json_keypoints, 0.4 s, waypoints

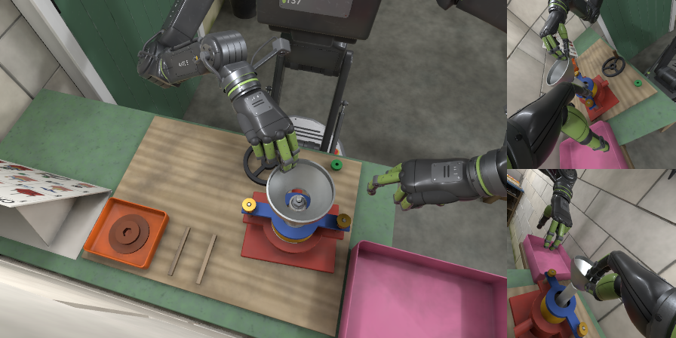R 497 28 273, 35 36 -86, 61 61 50, 0, tips 15 40 124, 23 55 125, 5 54 125, -10 43 56, -22 42 51. L 484 256 234, 0 1 -100, -1 100 1, 96, tips 15 12 123, 23 -103 125, 7 -107 125, -10 -40 66, -21 -39 60. Base. Camera 778 65 787, -43 -15 -89, -27 96 -3
{"right": {"points": [454.9, -14.6, 376.3, 491.2, 22.3, 267.6, 503.4, 34.6, 277.7], "thumb": [14.7, 40.0, 124.1], "index": [23.2, 54.7, 125.3], "middle": [5.2, 53.7, 125.0], "ring": [-10.0, 43.3, 55.7], "little": [-21.8, 41.8, 50.6]}, "left": {"points": [484.1, 255.7, 353.9, 483.2, 314.5, 234.3, 484.2, 198.5, 233.5], "thumb": [15.3, 12.2, 122.7], "index": [23.5, -102.5, 125.3], "middle": [6.6, -106.7, 125.5], "ring": [-9.6, -40.3, 65.9], "little": [-21.3, -38.7, 59.5]}, "base": [0.0, 0.0, 0.000]}

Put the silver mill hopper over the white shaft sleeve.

{"right": {"points": [454.2, -14.9, 371.5, 490.8, 22.2, 263.0, 502.9, 34.5, 273.1], "thumb": [15.9, 57.1, 117.7], "index": [21.6, 46.1, 122.1], "middle": [5.0, 43.2, 119.2], "ring": [-10.1, 43.5, 55.5], "little": [-21.4, 41.8, 50.5]}, "left": {"points": [484.1, 256.1, 353.6, 483.2, 314.9, 234.0, 484.2, 199.0, 233.2], "thumb": [15.4, 12.2, 122.5], "index": [23.7, -105.0, 124.3], "middle": [6.5, -106.8, 124.9], "ring": [-9.6, -40.4, 65.8], "little": [-20.7, -38.9, 58.7]}, "base": [-0.1, 0.1, 0.000]}
